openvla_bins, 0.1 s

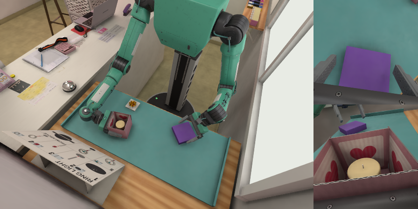R -189 125 939, 92 36 15, -21 79 -58, 101. L 155 148 919, -65 52 56, -31 -85 43, 110. Base. Camera 900, 6 -57 -82

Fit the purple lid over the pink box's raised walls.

128 128 128 128 128 128 232 126 128 132 127 128 126 254 128 128 128
